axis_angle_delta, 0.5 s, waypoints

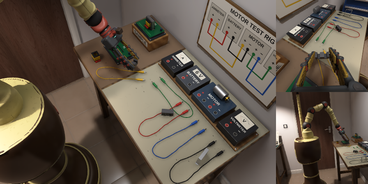R 624 -78 950, 26 -65 -71, -92 -38 1, 54. Camera 120 -702 1851, 37 43 -83, 75 -66 -1

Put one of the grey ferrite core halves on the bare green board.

position: 2.0 10.3 0.4; rotation: 0.02 0.00 1.00 32.6; gripper: 4.3
